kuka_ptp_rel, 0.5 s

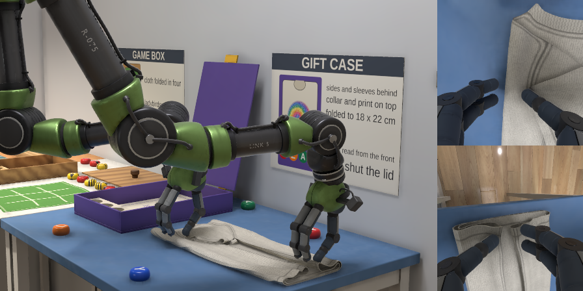R joints 1 21 73 7 -77 160, 582 -233 41, -34 -10 -93, -89 -29 36, 28, tips 0 -23 145, 12 22 147, -12 22 146. L joints -32 -3 104 -19 -82 -133, 404 38 38, -22 -6 -97, 94 26 -23, 30, tips 0 24 146, 12 -23 147, -12 -23 147. Torso joints 681. Base. Camera -57 -1355 454, 37 92 -16, 93 -37 0

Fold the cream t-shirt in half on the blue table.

R: PTP_REL {A1 1.44, A2 -6.10, A3 12.12, A4 2.80, A5 -0.86, A6 -2.41}
R: GRIP(28.3)
L: PTP_REL {A1 -4.34, A2 -2.45, A3 5.80, A4 -4.39, A5 -2.74, A6 4.16}
L: GRIP(30.1)
